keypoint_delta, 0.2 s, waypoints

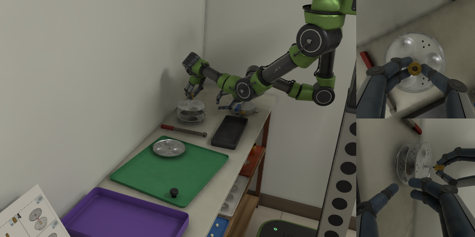R 221 843 1887, -87 46 16, -46 -89 1, 19, tips 0 -39 146, 12 -3 139, -12 -3 139. L 89 821 1910, -21 95 25, 80 2 60, 12, tips 0 15 145, 12 -14 147, -12 -13 146. Base. Camera 964, 1 45 89, 100 -2 0

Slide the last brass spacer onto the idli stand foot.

R500500500502504500498496500t500500500i500500500m500499501 L499500499491500493510500507t500494498i500506498m500506497 B500499500
